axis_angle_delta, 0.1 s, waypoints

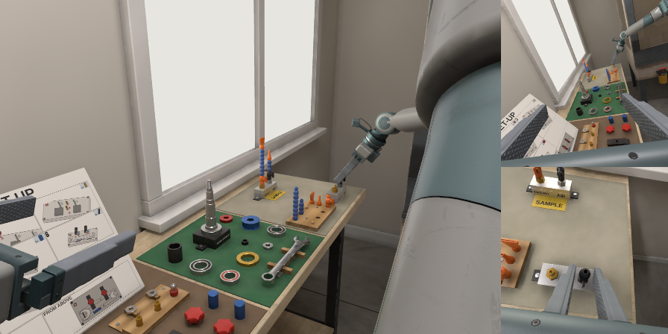R 662 -596 65, 56 12 -82, 22 -98 0, 30. L 453 396 329, 46 -86 -22, -89 -42 -19, 128. Base. Camera 37 540 525, 65 -69 -31, -73 -68 -1

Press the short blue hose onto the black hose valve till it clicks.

right position: -0.3 -0.1 0.4; rotation: 0.80 0.58 -0.13 0.1
left position: 0.0 0.0 0.0
base: 0.0 0.0 0.0
